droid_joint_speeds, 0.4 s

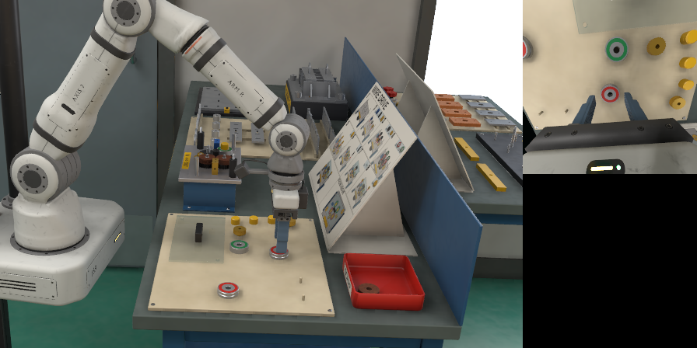R joints 3 24 107 -1 49 -12, 561 -32 36, 0 -1 -100, -16 99 -1, 52. Torso joints 411. Base. Camera 641 -1261 685, -10 92 -38, 99 13 6

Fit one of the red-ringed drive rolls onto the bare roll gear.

[0.00, 0.05, 0.04, 0.00, -0.09, 0.00, 0.52, 0.000, 0.000, 0.000, 0.000]
